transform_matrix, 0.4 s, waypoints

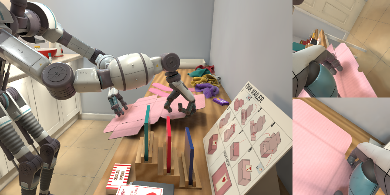R 925 -127 72, -29 2 -96, 96 -4 -29, 35, tips 23 20 140, 23 96 141, 8 54 92. L 612 46 10, 49 -8 -87, 8 100 -5, 83, tips 22 -6 153, 30 -109 155, 6 -109 155. Base. Camera 935 -1097 476, -15 94 -32, 99 16 -1
right matrix: 0.045 0.956 -0.291 0.925 0.999 -0.042 0.019 -0.127 0.006 -0.291 -0.957 0.072; gripper: 0.035; thumb: 0.023 0.020 0.140; index: 0.023 0.096 0.141; middle: 0.008 0.054 0.092
left matrix: -0.867 0.077 0.493 0.612 0.044 0.996 -0.078 0.046 -0.497 -0.046 -0.866 0.010; gripper: 0.083; thumb: 0.022 -0.006 0.153; index: 0.030 -0.109 0.155; middle: 0.006 -0.109 0.155
base: 0.000 0.000 0.000

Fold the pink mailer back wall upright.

right matrix: 0.045 0.954 -0.295 0.925 0.999 -0.041 0.019 -0.128 0.006 -0.295 -0.955 0.073; middle: 0.008 0.054 0.093
left matrix: -0.866 0.077 0.494 0.662 0.044 0.996 -0.079 0.049 -0.498 -0.047 -0.866 0.060; gripper: 0.082; thumb: 0.021 -0.007 0.153; index: 0.030 -0.109 0.154
